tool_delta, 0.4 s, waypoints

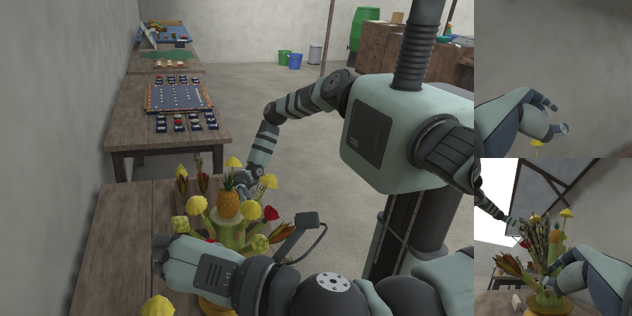R 53 606 807, 38 30 -87, -49 -73 -47, 1, tips 13 29 104, 13 48 105, 6 37 53, -9 36 47. L -70 300 318, -48 50 72, 84 50 21, 16, tips 13 -19 104, 13 -59 105, 6 -36 62, -9 -33 55. Base. Camera 1513, 1 47 88, 100 -3 0

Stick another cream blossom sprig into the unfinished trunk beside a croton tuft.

R508512524500504489499t501508497i501493498m500500501r500500500 L500500500500500500501t500500500i500499500m500500500r500500499 B500500500
